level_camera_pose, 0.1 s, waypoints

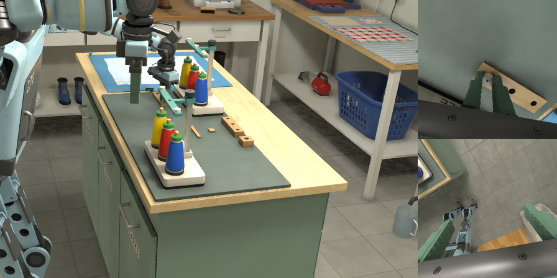R -129 505 1323, 0 100 0, 7 0 -100, 110. L -106 895 2259, -1 100 0, -64 0 77, 16. Base. Camera 936, 3 42 91, 100 -8 0
R468626581500600500507500400110 L473724815499600500436500577016 B500500500

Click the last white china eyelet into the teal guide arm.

L474720814500600500436500577000 B501499500
